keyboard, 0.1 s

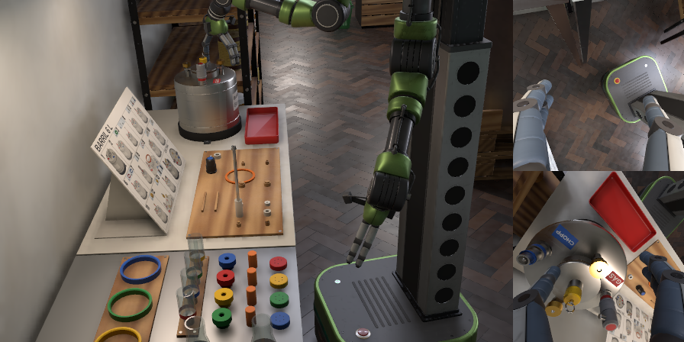R -161 614 1977, 5 100 -5, 75 -7 -65, 117, tips 0 -65 146, 12 66 147, -12 71 144. L 208 856 1219, -26 94 22, 36 -12 93, 126, tips 0 75 145, 12 -74 147, -12 -74 147. Base. Camera 868, -3 47 88, 100 6 0

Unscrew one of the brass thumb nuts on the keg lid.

R> r2 s3 k1 e3 z9 middle 0 -1 1
